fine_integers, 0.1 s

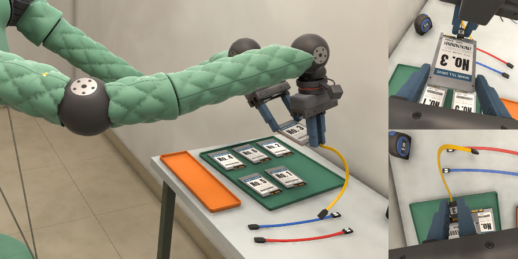R 1078 -28 187, 28 -5 -96, -61 -78 -13, 13. L 997 40 190, 67 -42 -61, -62 -77 -14, 69. Camera 1023 -1119 671, -20 88 -42, 96 26 10
107781,-2757,18721,-28900,10262,-4433,1314,99668,4035,19018,24986,-9684,12843,6891

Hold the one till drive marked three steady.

107173,-2250,18745,-28917,10188,-4175,0,99766,3972,19012,24991,-9651,12887,5901
